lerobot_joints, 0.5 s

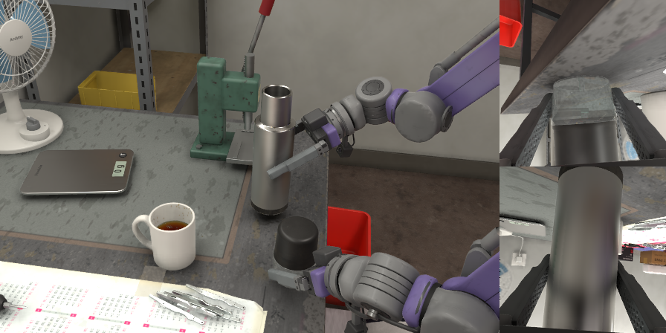R joints 32 38 138 69 61 -84, 585 -351 881, 80 43 -42, -48 88 -1, 73. L joints -27 46 153 29 35 -40, 504 -195 771, 54 -62 -57, 76 65 0, 74. Torso joints 292. Camera 482 435 1398, 14 -82 -56, -98 -19 3
{"right_j1.pos": 32.1, "right_j2.pos": 38.2, "right_j3.pos": 138.2, "right_j4.pos": 69.1, "right_j5.pos": 60.9, "right_j6.pos": -83.9, "right_grip.pos": 92, "left_j1.pos": -27.2, "left_j2.pos": 45.5, "left_j3.pos": 153.1, "left_j4.pos": 28.8, "left_j5.pos": 34.6, "left_j6.pos": -40.4, "left_grip.pos": 93, "t1.pos": 291.7}

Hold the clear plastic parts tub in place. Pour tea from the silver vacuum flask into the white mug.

{"right_j1.pos": 31.9, "right_j2.pos": 41.1, "right_j3.pos": 140.7, "right_j4.pos": 68.6, "right_j5.pos": 61.1, "right_j6.pos": -83.3, "right_grip.pos": 79, "left_j1.pos": -27.3, "left_j2.pos": 45.6, "left_j3.pos": 153.1, "left_j4.pos": 28.8, "left_j5.pos": 34.5, "left_j6.pos": -40.3, "left_grip.pos": 87, "t1.pos": 291.9}
